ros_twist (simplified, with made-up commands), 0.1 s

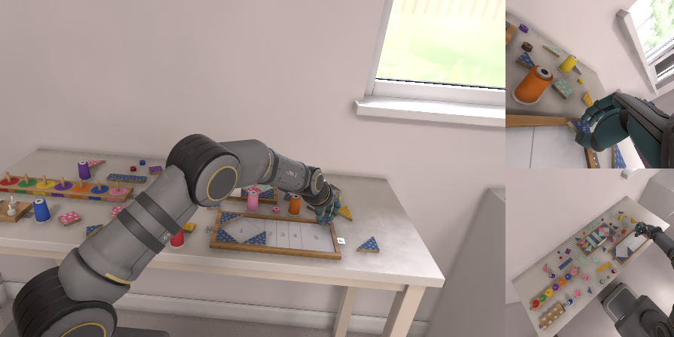R 534 -425 37, 11 -12 -99, 71 -69 16, 19, tips 13 23 104, 20 54 105, 5 55 105. Base. Camera -241 -233 567, 89 2 -46, 5 -100 7

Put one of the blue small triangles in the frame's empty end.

twist: {linear: {x: 0.007, y: -0.003, z: -0.029}, angular: {x: 0.00, y: 0.00, z: 0.00}}
gripper: {position: 0.005}
thumb: {thumb_x: 0.000, thumb_y: 0.000, thumb_z: 0.000}
index: {index_x: 0.000, index_y: 0.000, index_z: 0.000}
middle: {middle_x: 0.000, middle_y: 0.000, middle_z: 0.000}
cmd_vel: {linear: {x: 0.000, y: 0.000}, angular: {z: 0.00}}
